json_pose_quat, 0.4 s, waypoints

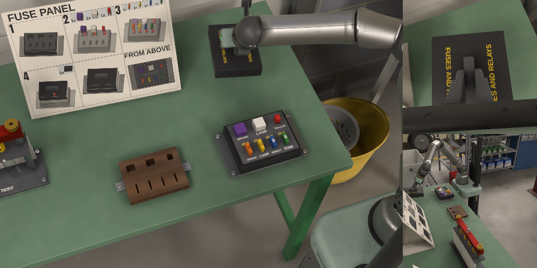R 617 252 941, 56 -9 -82, -21 -98 -4, 15. Camera -322 696 2161, 48 -18 -86, -32 -95 2
{"arm": {"position": [0.617, 0.252, 0.941], "rotation": [0.013, 0.949, -0.106, 0.297], "gripper": 0.015}}

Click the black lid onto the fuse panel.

{"arm": {"position": [0.582, 0.272, 0.981], "rotation": [-0.110, 0.882, -0.393, 0.235], "gripper": 0.000}}
